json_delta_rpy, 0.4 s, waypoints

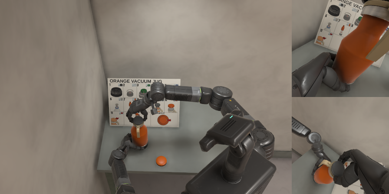R 568 -51 227, 0 0 -100, 65 76 0, 47, tips 15 15 124, 24 77 125, 6 77 125, -10 40 63, -21 39 57. L 568 -40 25, -21 -78 -59, -97 26 0, 85, tips 15 2 125, 24 -99 126, 6 -97 126, -10 -43 56, -22 -42 51. Base. Camera -180 473 1418, 53 -41 -74, -65 -76 -4

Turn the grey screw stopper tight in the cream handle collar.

{"right": {"position": {"x": -0.2, "y": 0.6, "z": 0.5}, "rotation": {"roll": 0.0, "pitch": 0.2, "yaw": -41.9}, "grip": 0.33, "thumb": {"thumb_x": 2.6, "thumb_y": 20.3, "thumb_z": -3.8}, "index": {"index_x": -1.2, "index_y": -12.7, "index_z": -1.7}, "middle": {"middle_x": -0.2, "middle_y": -11.6, "middle_z": -2.7}, "ring": {"ring_x": 0.0, "ring_y": 0.0, "ring_z": -3.8}, "little": {"little_x": 0.0, "little_y": 0.0, "little_z": -2.0}}, "left": {"position": {"x": 0.1, "y": 0.0, "z": 0.1}, "rotation": {"roll": 0.0, "pitch": 0.2, "yaw": 0.0}, "grip": 0.73, "thumb": {"thumb_x": 2.5, "thumb_y": -31.3, "thumb_z": -0.2}, "index": {"index_x": -1.1, "index_y": 13.1, "index_z": 1.9}, "middle": {"middle_x": -0.4, "middle_y": 16.7, "middle_z": -1.2}, "ring": {"ring_x": -0.2, "ring_y": 0.2, "ring_z": -0.2}, "little": {"little_x": 0.4, "little_y": 0.0, "little_z": -0.1}}, "base": {"forward": 0.1, "left": -0.1, "turn_left": 0.0}}
